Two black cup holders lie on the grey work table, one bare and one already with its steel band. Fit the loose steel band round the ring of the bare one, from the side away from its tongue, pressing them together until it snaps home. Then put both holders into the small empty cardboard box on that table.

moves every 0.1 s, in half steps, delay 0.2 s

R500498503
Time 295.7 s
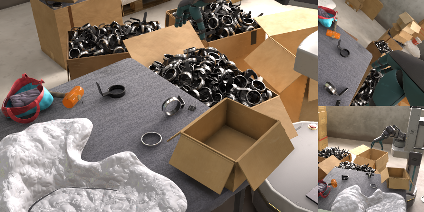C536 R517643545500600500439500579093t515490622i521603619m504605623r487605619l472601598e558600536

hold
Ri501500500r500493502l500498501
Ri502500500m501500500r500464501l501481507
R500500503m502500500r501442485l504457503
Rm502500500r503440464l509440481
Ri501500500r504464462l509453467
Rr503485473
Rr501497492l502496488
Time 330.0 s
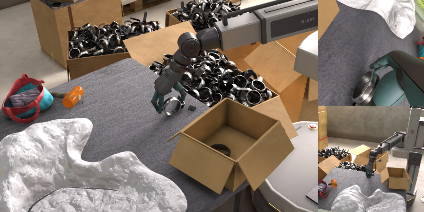C536 R501717546512598515412517456084t515498622i524597621m506597623r492532578l482532570e541659559

R500498503
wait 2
Rt500503500i500497501m500497500
Rt500507500i500493502m500493500
Rt500510500i500491502m500491500
Rt500511500i500490501m500490500
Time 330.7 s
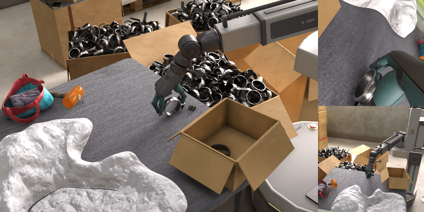C536 R501717546512598515412517456078t515500622i524593622m506594623r492532578l482532570e541659559

Rt500503500i500499500m500498500
Rt501506500i499498500m500500499r500499498l501500499
Rt501513500i499495501m500497500r500499496l501499496
Rt501517499i499491501m500493499l502499496
R499486502i499490501r500499496l502499496
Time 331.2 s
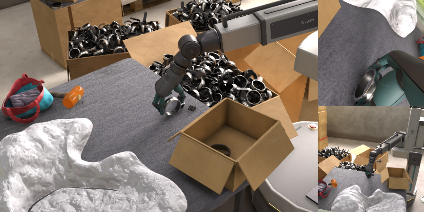C536 R501717546512598515412517456068t515506622i524590623m506588623r492531577l482532569e541659559

R500462503t501519498i499486501m500490499r500499496l502500496
R500446503r500499496l501499496
R500442503i499488500r500499496l501499496
R502454501t501520498r500499496l500499496
Ri500490500m500493499r500499496
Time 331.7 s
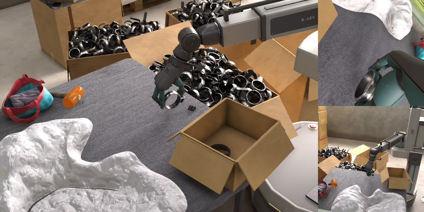C536 R501708546512598515412517456065t515506622i524587623m506585623r492529571l484530562e542651559

R500494503r500499496l500500498
Rm500492499r500499496l500501498
hold
R503486497
R508458491r500501497
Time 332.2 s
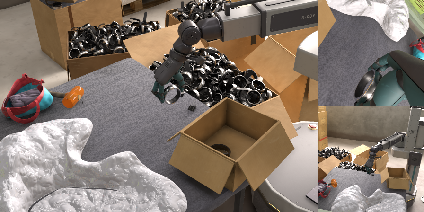C536 R501705546512598515412517456065t515506622i524587623m506586623r492528566l483531557e542648559

R517428483500498500500
R525406477500496500500
R538404462500494500500
R555418442498490499500
R569446425498486499500
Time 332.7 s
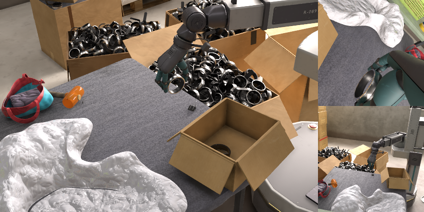C536 R506686540511598515413517453065t515506622i524587623m506586623r492529564l483531557e547633555

R580474416498486499500
R584492411500486500500
R584500411498484499500
R584500411498484499500
R582500410498484499500
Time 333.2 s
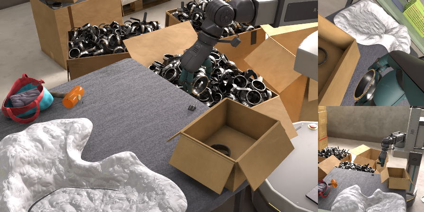C536 R527679518509598517420517442065t515506622i524587623m506586623r492529564l483531557e565627539

R584500408498484499500
R585500410498486499500
R582502413498486499500
R576508417498486499500
R559532437498488499500
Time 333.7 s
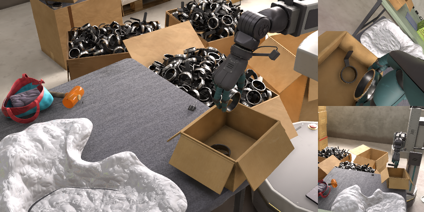C536 R549679494506598518428517432065t515506622i524587623m506586623r492529564l483531557e582627522

R529564469
R508586491
R500590500
R500586503
R500578503
